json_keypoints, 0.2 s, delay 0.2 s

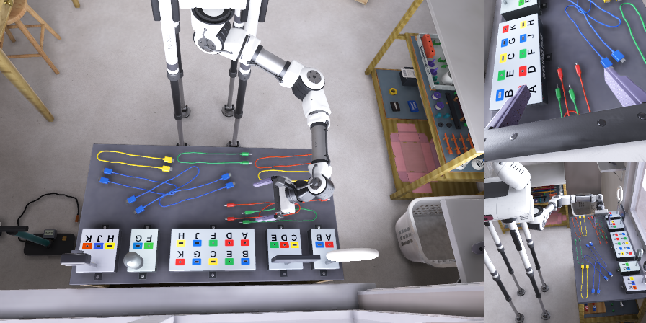R 760 132 925, -3 -74 -67, -100 4 0, 110. Base. Camera 1049 -59 1980, -38 13 -92, 9 99 10
{"arm": {"points": [763.6, 220.5, 1005.1, 825.0, 129.0, 924.6, 695.1, 134.3, 924.5]}, "base": [0.0, 0.0, 0.000]}

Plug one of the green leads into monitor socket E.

{"arm": {"points": [797.4, 198.3, 942.1, 838.7, 108.0, 861.0, 748.8, 111.8, 861.0]}, "base": [0.0, 0.2, 0.000]}
